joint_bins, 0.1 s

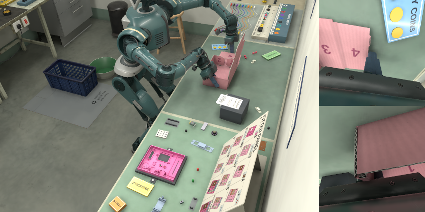R joints 87 36 -99 118 48 -79 89, 489 -108 24, 57 -1 -82, 2 100 0, 9. L joints 85 55 -89 104 80 -82 42, 483 257 19, 15 0 -99, 14 99 3, 0. Torso joints 279. Base. Camera 790 -1419 1082, -34 66 -67, 91 40 -6

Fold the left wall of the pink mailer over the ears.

128 128 128 128 128 128 128 14 126 133 129 139 116 134 143 1 128 128 128 128
